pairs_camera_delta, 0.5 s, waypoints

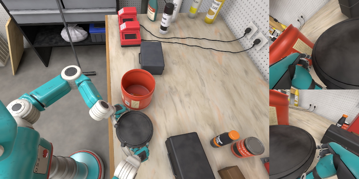R 20 239 629, -19 -1 98, 96 -21 18, 47, tips 9 -8 81, 9 70 81, 4 29 49, -7 26 44, -14 26 39. L -55 126 694, 9 63 77, -71 58 -39, 47, tips 9 8 80, 9 -70 80, 4 -28 49, -6 -27 43, -14 -26 39. Camera 714, 4 -52 -85

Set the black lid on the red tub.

R: position x=-3 y=-29 z=-56 rotation rx=+6.4 ry=+0.8 rz=+4.6 grip=-15 thumb thumb_x=+6 thumb_y=+3 thumb_z=+2 index index_x=+3 index_y=-4 index_z=+2 middle middle_x=+1 middle_y=+0 middle_z=+0 ring ring_x=+0 ring_y=+0 ring_z=+0 little little_x=+0 little_y=+0 little_z=+0 | L: position x=+8 y=-32 z=-55 rotation rx=+1.0 ry=+1.3 rz=+3.6 thumb thumb_x=+6 thumb_y=+1 thumb_z=+0 index index_x=+3 index_y=+2 index_z=+1 middle middle_x=+0 middle_y=+0 middle_z=+0 little little_x=+0 little_y=+0 little_z=-1
